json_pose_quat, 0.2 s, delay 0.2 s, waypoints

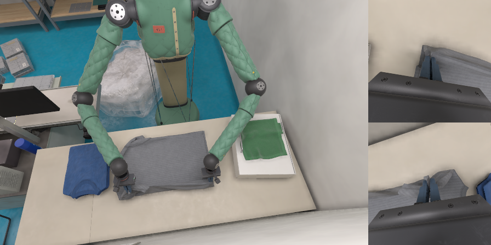R 928 -349 149, 44 -1 -90, -3 -100 0, 5. L 924 146 74, 30 1 -95, 1 -100 -1, 2. Base. Camera 1132 -15 1313, -46 4 -89, 14 99 -3
{"right": {"position": [0.928, -0.349, 0.149], "rotation": [0.003, 0.974, -0.015, 0.224], "gripper": 0.005}, "left": {"position": [0.924, 0.146, 0.074], "rotation": [0.004, -0.988, -0.004, -0.151], "gripper": 0.002}, "base": [0.000, 0.000, 0.000]}

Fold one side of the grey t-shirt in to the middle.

{"right": {"position": [0.943, -0.341, 0.149], "rotation": [0.000, 0.975, -0.006, 0.224], "gripper": 0.004}, "left": {"position": [0.929, 0.154, 0.074], "rotation": [0.005, -0.988, -0.013, -0.151], "gripper": 0.000}, "base": [-0.007, 0.008, -0.017]}
